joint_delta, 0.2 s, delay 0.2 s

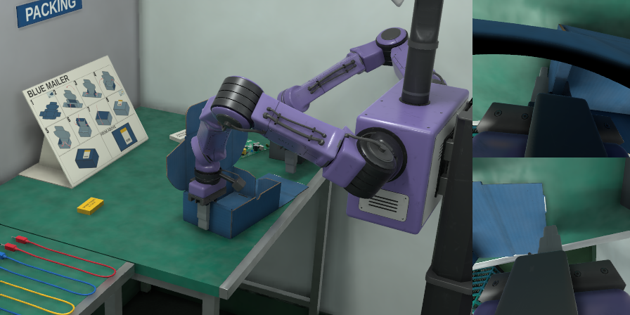R joints 118 54 45 115 -60 -77 74, 442 -247 37, -3 0 -100, -1 -100 0, 0. L joints 120 22 37 99 -47 -57 61, 499 143 20, 1 0 -100, -14 -99 0, 13. Torso joints 705. Base. Camera -329 1572 929, 43 -81 -40, -88 -48 4

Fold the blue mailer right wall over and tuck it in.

R490515502498487498522500 L489499501492502501494496 B500500500
